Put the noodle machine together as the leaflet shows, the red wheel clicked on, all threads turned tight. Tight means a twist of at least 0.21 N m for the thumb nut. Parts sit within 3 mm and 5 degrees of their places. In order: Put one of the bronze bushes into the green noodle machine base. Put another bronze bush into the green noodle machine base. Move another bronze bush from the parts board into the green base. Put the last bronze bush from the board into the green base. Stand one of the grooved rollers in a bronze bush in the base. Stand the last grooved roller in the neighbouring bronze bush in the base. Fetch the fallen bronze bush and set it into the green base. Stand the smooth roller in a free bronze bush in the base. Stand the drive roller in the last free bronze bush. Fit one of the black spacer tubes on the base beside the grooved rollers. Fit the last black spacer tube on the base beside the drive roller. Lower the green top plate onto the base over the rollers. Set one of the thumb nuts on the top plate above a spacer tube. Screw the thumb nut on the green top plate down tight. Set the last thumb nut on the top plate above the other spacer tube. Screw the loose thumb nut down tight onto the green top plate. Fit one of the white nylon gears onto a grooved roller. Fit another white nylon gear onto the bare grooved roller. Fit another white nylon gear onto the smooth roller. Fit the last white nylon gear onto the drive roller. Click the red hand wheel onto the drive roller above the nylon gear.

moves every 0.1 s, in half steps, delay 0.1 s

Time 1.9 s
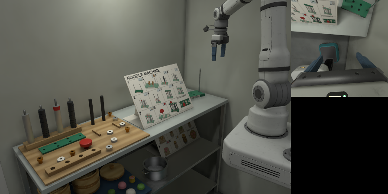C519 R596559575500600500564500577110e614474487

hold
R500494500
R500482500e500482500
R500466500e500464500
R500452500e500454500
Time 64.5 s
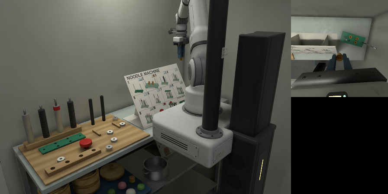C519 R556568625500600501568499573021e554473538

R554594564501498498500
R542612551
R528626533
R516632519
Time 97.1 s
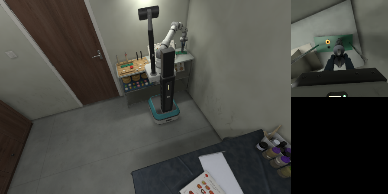C548 R623770751500600500600500501029e576666684

hold
R500500498
hold
hold
R500502500500500500510
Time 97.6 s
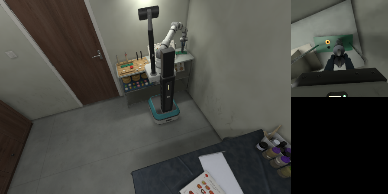C548 R623770751500600500600500501029e576666683

R500502500500500500509
hold
hold
hold
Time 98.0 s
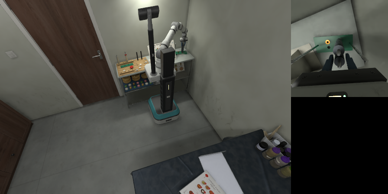C548 R623770751500600500600500501038e576666684

hold
R498486500
R498462500
R496430499
R492404499500502500500
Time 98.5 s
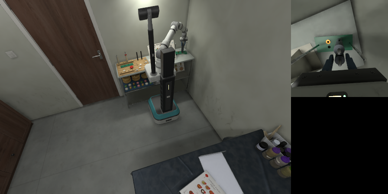C548 R623765751500600500600500501038e574663682

R470394499500510500500
R440400497500518500500
R413412499500526500500
R397422498500532500500
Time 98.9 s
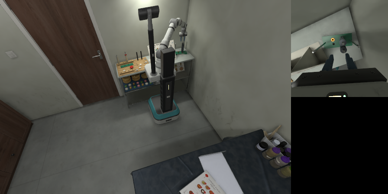C548 R614744750500600500600500492038e565649676

R389436499500536500500
R381450497500536502500
R374466498500538502500
R372482500500540502500
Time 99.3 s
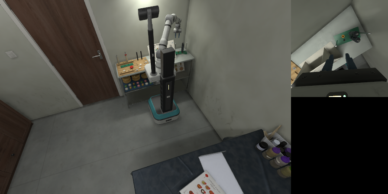C548 R590732750500600501594500467038e551638670

R370494500500540500500
R370500500500540500500
R370500498500540502500
R370500500500542502500
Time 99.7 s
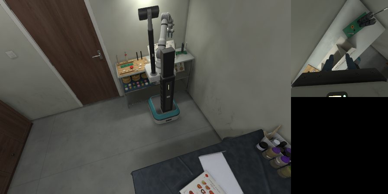C548 R562730750501600500581499441038e539632667

R370500500500542502500
R370500500500540502500
R376500499502538500500
R389502499500534500500
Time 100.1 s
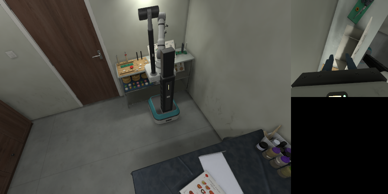C548 R535730750500600500560500420038e528630666

R409502498500528502500
R433500500500522502500
R460500499502514502500
hold
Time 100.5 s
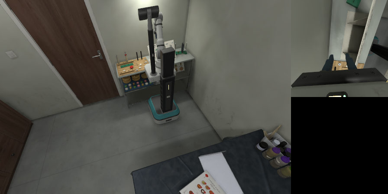C548 R517731750500600500544500410038e522630666

R498500500500502500500
hold
hold
hold
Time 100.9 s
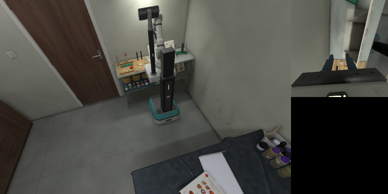C548 R516731750500600500542500409038e521630666

E495500
E482499
E461498
E435497
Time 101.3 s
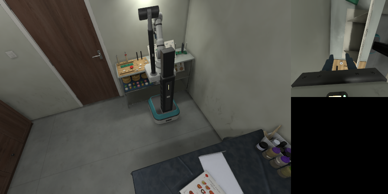C548 R516731750500600500542500409038e522630666

E410496
E386495
E364494
E346493
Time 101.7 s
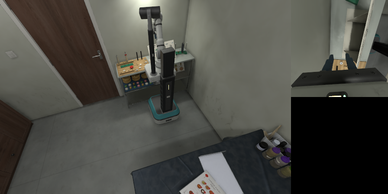C548 R516731750500600500542500409038e522630666

E332493
E323492
E317492
E316492
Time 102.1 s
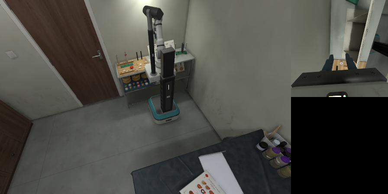C548 R516731750500600500542500409038e522630666

E320492
E328492
E341493
E358494
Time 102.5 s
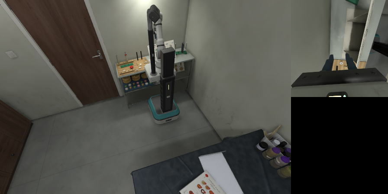C548 R516731750500600500542500409038e522630666

E378495
E401496
E427497
E454498
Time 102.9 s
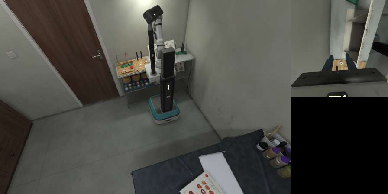C548 R516731750500600500542500409038e522630666

hold
hold
hold
hold
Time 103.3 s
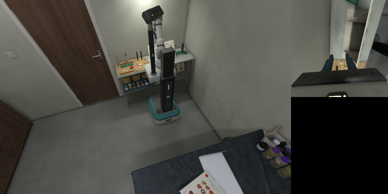C548 R516731750500600500542500409038e522630666

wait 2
R517498483500496500500
R538498465500490500496
R561496443500486500500
R577498430500482500500
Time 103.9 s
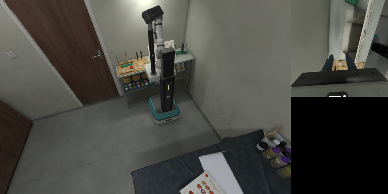C548 R521731745500600500546500411036e524627661

R587498420500480500500
R591498416499478501500
R593498415499478501500
R593498415499478499500
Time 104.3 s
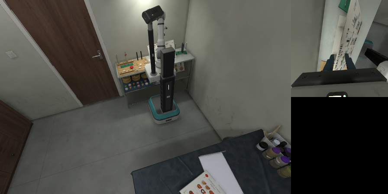C548 R540730728499600500559501419034e531621648

R593498415499478499500
R593498415499478499500
R594498416499478499500
R593498417499478499500
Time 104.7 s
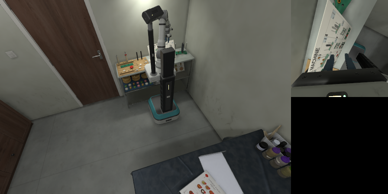C548 R559730710499600500571501430034e535618636

R584498423499480499500
R573498434499482499500
R557498450499486499500
R541498465500490500500
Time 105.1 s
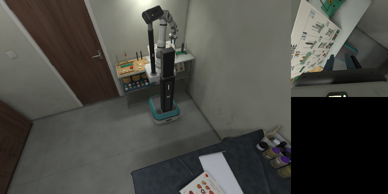C548 R576730695500600500581501441034e537617630

R521500482
hold
R500500500499500499500
hold
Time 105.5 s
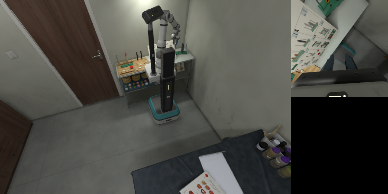C548 R580730692499600500582501443034e537616629

hold
B498500498
B493500495
B488500490
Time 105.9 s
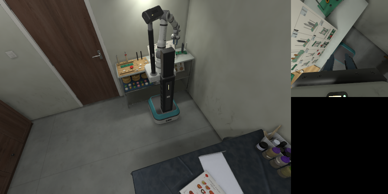C548 R580730691500600500582500443034e537616627

B483500483
B479501475
R501500499 B474501469
B469501464
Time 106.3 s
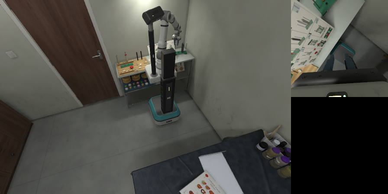C548 R585729682500600500581500441034e540616619

B465501459
B461502453
B457502448
R501500498 B453503445
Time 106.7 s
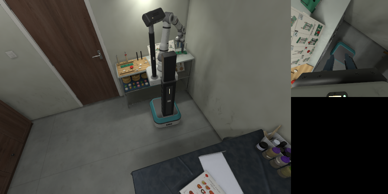C548 R594730663500600500576500435034e546616602

B451503441
B448504438
B446505436
B444505436
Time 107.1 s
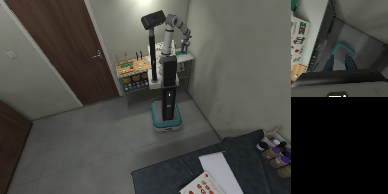C548 R606730634500600500568500427034e551616579

B443505436
B442506435
B441507435
B441507437
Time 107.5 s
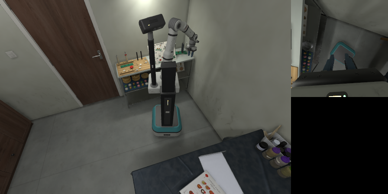C548 R617730599500600500557500418034e554616552

B442507440
B443508444
B444508449
B446508454
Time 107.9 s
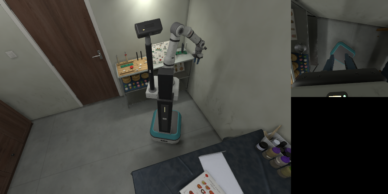C548 R623729556500600500542500409034e554616524

B448508458
B449508463
R498498502 B452508467
B455508469
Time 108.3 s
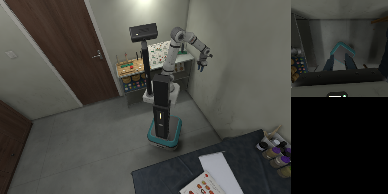C548 R623729523500600500530500404034e550616501

B458508473
B461508475
B465508478
R502502502 B469508482
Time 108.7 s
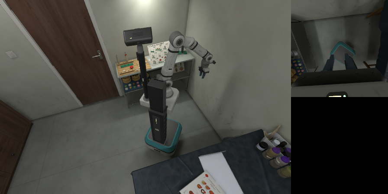C548 R620729502500600500522500402034e545616484

B474508487
B479508492
B484508497
R500500502 B490508501
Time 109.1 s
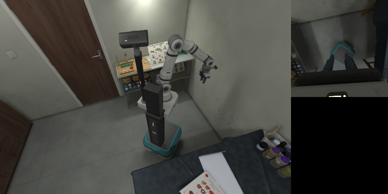C548 R617729487500600500516500401034e542616474

hold
B500508500
B505508494
B512508485
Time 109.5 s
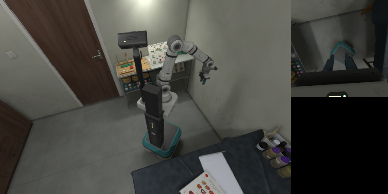C548 R617729486500600500516500401034e542616474

B518508472
B523507455
R502500500 B528505437
R500500496 B534504421
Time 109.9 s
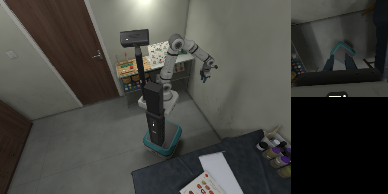C548 R621729492500600500515500401034e547616481

B539502408
B543501397
R502500500 B547499389
B551496382
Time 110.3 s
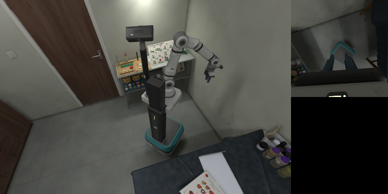C548 R633729490500600500502500400034e559616490

B555494378
R502502500 B556494376
B557492376
B561488380
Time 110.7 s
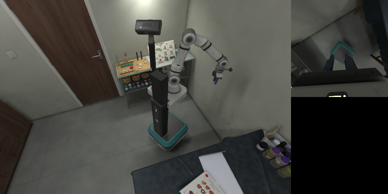C548 R648729481500600500479500402034e577616498

B559489386
B555493392
B557487401
R508502497 B558483418
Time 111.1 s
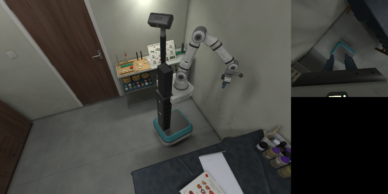C548 R662728461501600500449500414034e598616500

B552491432
B549490433
B548486448
R515508489 B542487450
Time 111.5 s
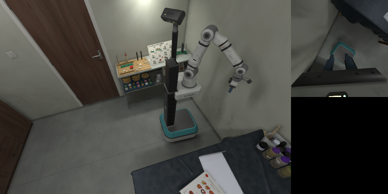C548 R671728450501600500434500425034e618616499

B536489452
B533486461
B530483469
B524485472
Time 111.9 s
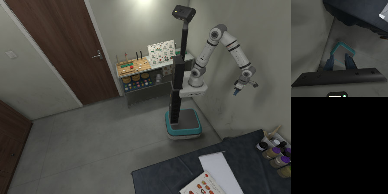C548 R678729440500600500424500435034e630616498

B519485478
B516483491
R504504497 B511482499
R503502499
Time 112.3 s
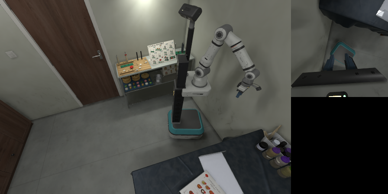C548 R680729434500600500419500441034e635616496

hold
hold
hold
hold
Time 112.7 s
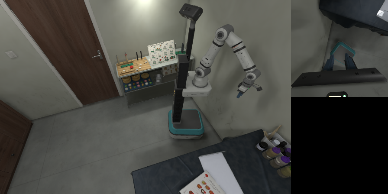C548 R680729435500600500419500441034e635616496

hold
hold
hold
hold
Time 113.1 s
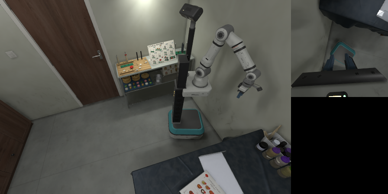C548 R680729435500600500419500441034e635616496

hold
B500500500 E503500
E516501
E537502
